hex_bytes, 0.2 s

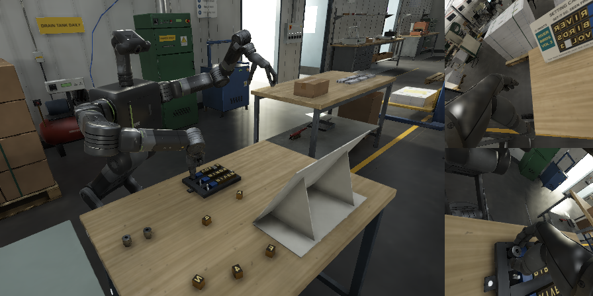R -147 567 971, -1 100 0, -13 0 99, 31, tips 15 24 124, 23 70 125, 6 70 126, -10 41 66, -21 39 60. L 172 256 1258, 0 100 0, -88 0 48, 96, tips 15 12 123, 21 -106 124, 4 -106 125, -13 -107 122, -28 -104 102. Base. Camera 612, -2 42 91, 100 4 0

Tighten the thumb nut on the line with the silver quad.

7FF8018048038022BEAE18008008008008008008008008008008008008008008007F87FE803800800800000800800800800800800800800800800800800800800800800800800
